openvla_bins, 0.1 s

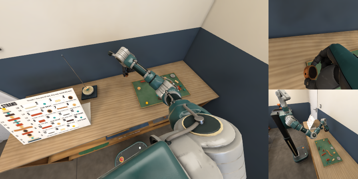R -66 -126 725, -17 70 70, 44 -58 68, 18, tips 15 24 125, 15 70 125, 6 44 64, -10 42 58, -21 41 53. Base. Head -28 55. Camera 688, 0 -57 -82

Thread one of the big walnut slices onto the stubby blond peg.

116 123 114 125 117 135 8 128 128 128 128 128 128 128 128 128 128 128 128 128 128 128 128 128 128 128 128
